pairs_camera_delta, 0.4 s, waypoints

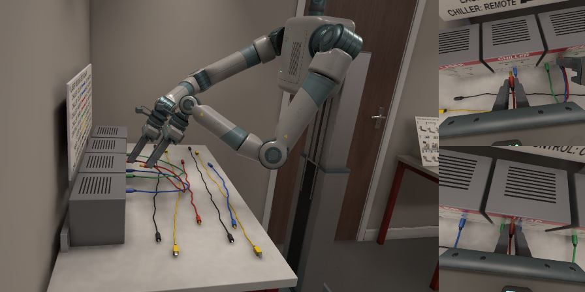R -363 53 1403, -56 82 13, -25 -31 92, 14. L -252 64 1235, -58 81 11, -25 -31 92, 14. Base. Camera 598, 11 -95 -29

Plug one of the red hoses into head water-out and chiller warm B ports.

R: position x=-10 y=-1 z=-2 rotation rx=-0.6 ry=+0.0 rz=+1.1 grip=-14 | L: position x=-2 y=+1 z=+0 rotation rx=+0.3 ry=-0.4 rz=-0.1 grip=-14 | base forward=+0 left=+0 turn_left=+0.0
